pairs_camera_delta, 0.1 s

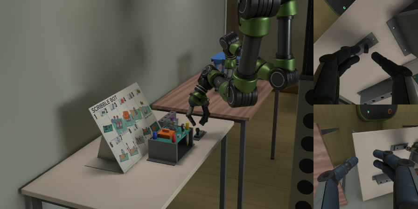R 368 -96 2202, -8 99 10, -40 6 -91, 30, tips 0 -24 146, 12 23 147, -12 23 146. L 195 84 2033, 3 95 32, -93 14 -34, 22, tips 0 20 145, 12 -19 146, -12 -20 147. Base. Camera 1579, -2 -95 -32

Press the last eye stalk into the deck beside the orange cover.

R: position x=+0 y=+0 z=+0 grip=-1 thumb thumb_x=+0 thumb_y=+0 thumb_z=+0 index index_x=+0 index_y=+0 index_z=+0 middle middle_x=+0 middle_y=+0 middle_z=+0 | L: position x=-1 y=+14 z=+5 rotation rx=+0.1 ry=-3.0 rz=-0.6 thumb thumb_x=+0 thumb_y=-1 thumb_z=+0 index index_x=+0 index_y=+1 index_z=+0 middle middle_x=+0 middle_y=+1 middle_z=-1 | base forward=+0 left=+0 turn_left=+0.0
